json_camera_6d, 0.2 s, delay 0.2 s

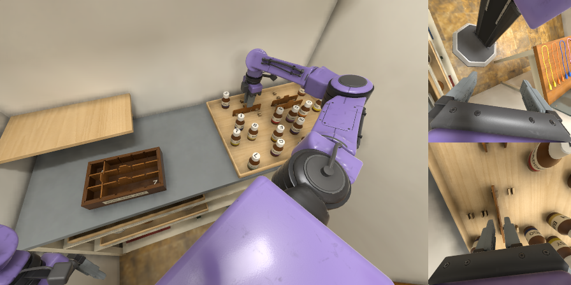R 165 -193 823, 0 57 82, 32 78 -54, 22. L -275 333 349, 35 79 50, -18 58 -79, 94. Base. Head -44 55. Camera 642, 0 -57 -82
{"right": {"position": [0.165, -0.193, 0.823], "rotation": [0.947, -0.264, 0.182, 0.321, 0.775, -0.544], "gripper": 0.022}, "left": {"position": [-0.275, 0.333, 0.349], "rotation": [0.921, -0.184, -0.342, -0.179, 0.580, -0.795], "gripper": 0.094}, "base": [0.000, 0.000, 0.000], "head": [-0.768, 0.963]}

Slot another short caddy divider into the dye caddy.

{"right": {"position": [0.165, -0.178, 0.846], "rotation": [0.945, -0.269, 0.186, 0.327, 0.774, -0.542], "gripper": 0.022}, "left": {"position": [-0.275, 0.333, 0.349], "rotation": [0.921, -0.185, -0.342, -0.179, 0.580, -0.795], "gripper": 0.094}, "base": [0.000, 0.000, 0.000], "head": [-0.767, 0.963]}
